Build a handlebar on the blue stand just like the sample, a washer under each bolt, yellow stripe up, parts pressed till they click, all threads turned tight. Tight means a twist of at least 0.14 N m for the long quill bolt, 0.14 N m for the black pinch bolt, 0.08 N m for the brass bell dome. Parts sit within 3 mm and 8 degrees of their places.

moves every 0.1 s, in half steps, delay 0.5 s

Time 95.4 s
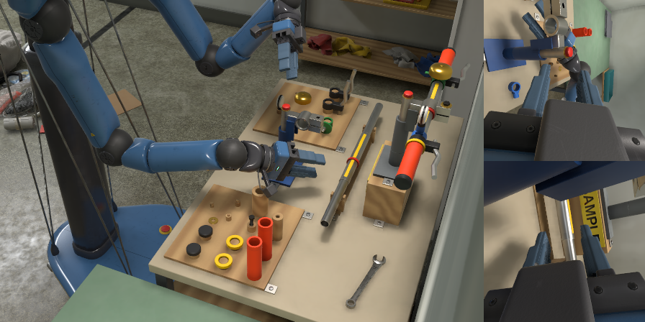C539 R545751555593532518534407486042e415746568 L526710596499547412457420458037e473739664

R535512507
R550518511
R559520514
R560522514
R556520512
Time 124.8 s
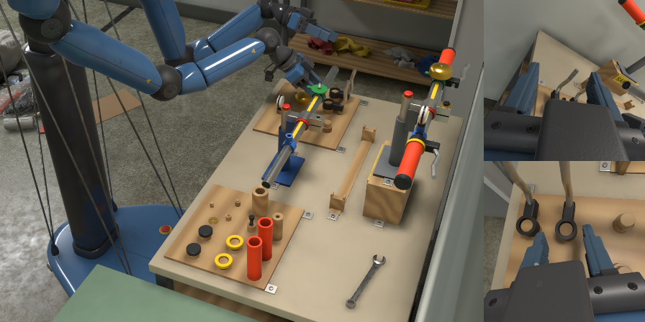C539 R556755640570570491487501401047e444723608 L564728676582517445457456421064e447749682

R504504499 L498498500
hold
hold
R500498500500500500460
R500500500500500500460
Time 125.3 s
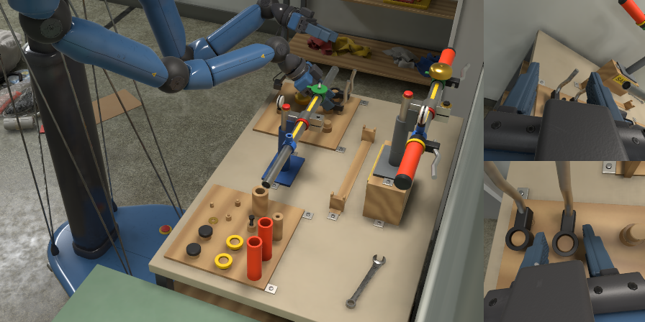C539 R562761639570570490486500401047e449717609 L565728676582517445457456421064e447749682

R500500500500500500460
hold
R498498500500500500465
hold
hold
hold
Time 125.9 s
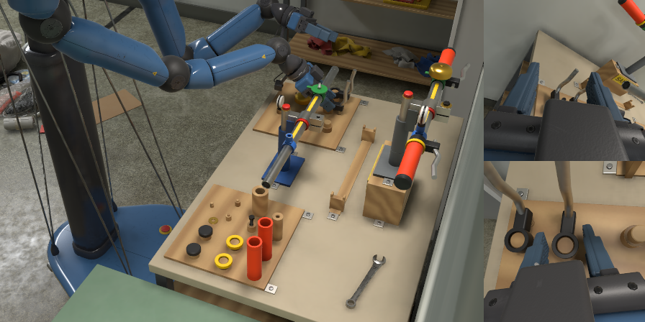C539 R563762639570570490486499401042e450717609 L564728676582517445457456421064e447749682

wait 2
R500492500
R500482500 L500500498502500500483
R498468500 L499508492508504503500
R496460501500498498500 L500520484517510504500
R484456502502490498500 L502538471533520505500
R470456502503482495500 L502554459546528510500
R455452496507472491500 L500562456552534513500
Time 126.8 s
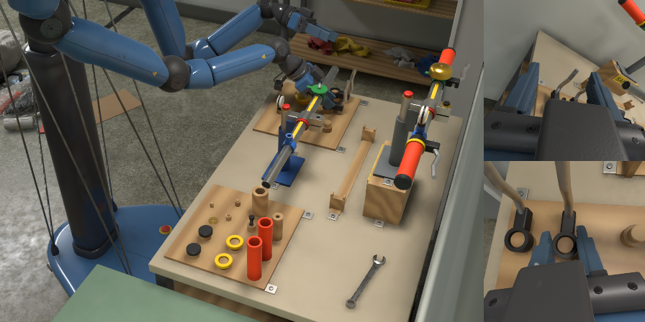C539 R562761639570571490486499401032e450717609 L564728676582517445457456421064e447749682

R440450490512466488500 L498564454554538513500
R432448473518468485500 L496560456550540513500
R429444457524472484500 L492556461544538514500
R435442438530478486500 L494540473532528512500
R441440423534484485500 L496524484521518507500
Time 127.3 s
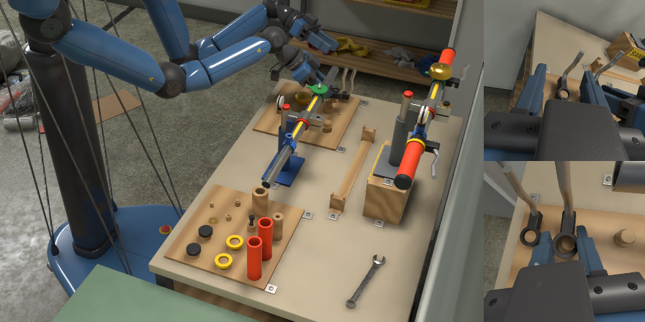C539 R559751640572569496493501400032e446722607 L565736670572535440447473420047e452748683

R448442414537490487500 L497512492
R451446410537496487500 L498502498502502502500
R454448405535500487500
R456448401535502489500 L500498502500500500500
R459452395533506489500
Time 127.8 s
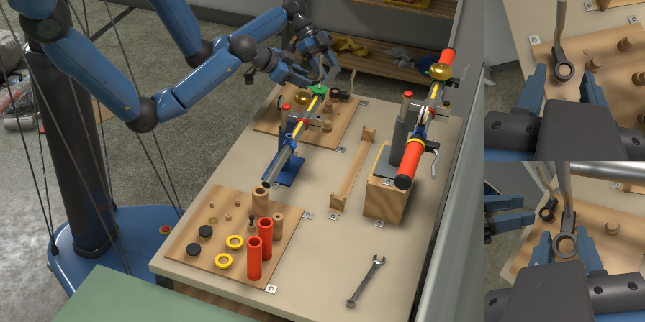C539 R542737633577558526520516403032e428739591 L564751659548566442424497435047e464744681

R463456392531510488500
R466462388531512488500
R467468383529514490500
R471476381527516490500
R475484378525520490500
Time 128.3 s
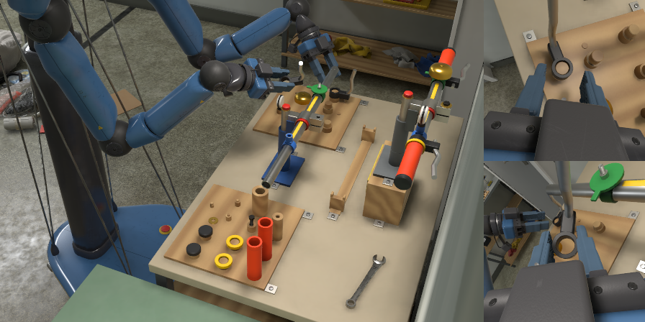C539 R526721606581534547530546416032e413747577 L563753658543571444420499439047e465743681

R477492376525522492500
R478496374525520492500
R478500372525520492500
R478504372525522492500
R476508374525522492500
